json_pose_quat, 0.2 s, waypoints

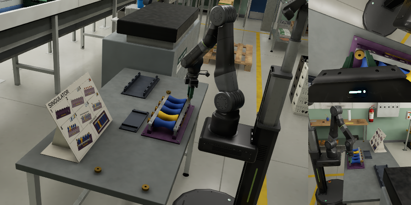R 296 -242 92, 0 0 -100, -41 91 0, 36. Base. Camera 86 1586 916, 21 -87 -44, -96 -27 9
{"arm": {"position": [0.296, -0.242, 0.092], "rotation": [0.001, 0.208, -0.978, 0.000], "gripper": 0.036}, "base": [0.000, 0.000, 0.000]}

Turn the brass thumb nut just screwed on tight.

{"arm": {"position": [0.295, -0.243, 0.092], "rotation": [0.001, 0.426, -0.904, 0.000]}}
